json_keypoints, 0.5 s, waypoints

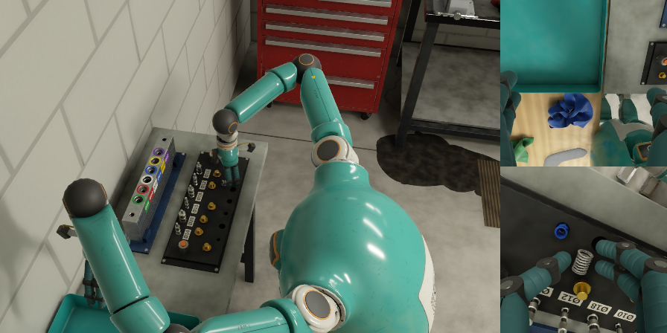R 379 -291 34, -2 1 -100, -50 87 2, 24, tips 0 -22 145, 12 20 146, -12 19 146. L 469 257 335, 0 0 -100, 0 -100 0, 126, tips 0 75 145, 12 -74 147, -12 -74 147. Base. Camera 42 757 1305, 17 -65 -74, -97 -24 -1
{"right": {"points": [382.0, -292.2, 153.7, 390.2, -310.2, 33.3, 368.0, -271.7, 34.2], "thumb": [0.0, -21.6, 145.4], "index": [11.5, 20.4, 146.4], "middle": [-11.5, 19.4, 146.2]}, "left": {"points": [468.7, 257.1, 454.7, 468.8, 183.8, 334.8, 468.8, 329.9, 334.5], "thumb": [0.0, 75.1, 145.4], "index": [11.5, -74.1, 146.5], "middle": [-11.5, -74.1, 146.5]}, "base": [0.0, 0.0, 0.000]}

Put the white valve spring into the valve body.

{"right": {"points": [380.1, -295.0, 138.6, 387.9, -310.6, 18.0, 367.8, -273.4, 19.4], "thumb": [0.0, -18.6, 145.4], "index": [11.5, 19.5, 146.5], "middle": [-11.5, 16.5, 145.7]}, "left": {"points": [468.7, 257.1, 454.7, 468.9, 183.8, 334.8, 468.8, 329.9, 334.6]}, "base": [0.1, -0.1, 0.000]}
